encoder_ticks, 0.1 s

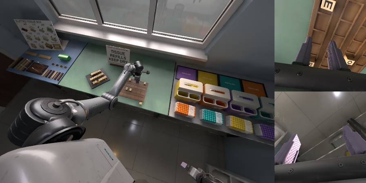R joints 8 71 -40 118 -71 -31 121, 280 -370 887, 0 0 -100, 0 100 0, 94. L joints 24 8 19 67 -43 -92 147, 542 373 864, 0 1 -100, -82 -57 0, 36. Torso joints 543. Base. Head 45 66. Camera 202 42 1653, 29 29 -91, 71 -71 0
2143,2853,1589,3390,1244,1691,3422,94,2323,2135,2266,2805,1558,997,3725,36,543,0,0,2048,2560,2799

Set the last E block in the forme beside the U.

2143,2854,1589,3390,1245,1691,3422,94,2364,2129,2201,2748,1588,1023,3714,36,543,0,0,2048,2559,2799
